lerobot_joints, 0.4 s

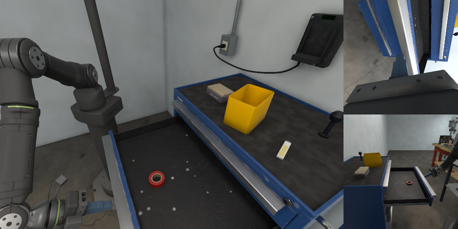R joints -26 66 66 56 83 -44, 465 425 60, -61 61 -50, -36 35 87, 0. Camera 638 704 594, -77 -27 -58, -33 95 -1
{"j1.pos": -26.4, "j2.pos": 65.9, "j3.pos": 65.8, "j4.pos": 55.6, "j5.pos": 82.8, "j6.pos": -44.4, "grip.pos": 0}

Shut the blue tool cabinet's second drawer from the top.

{"j1.pos": -32.6, "j2.pos": 64.1, "j3.pos": 70.0, "j4.pos": 59.7, "j5.pos": 77.6, "j6.pos": -44.1, "grip.pos": 0}
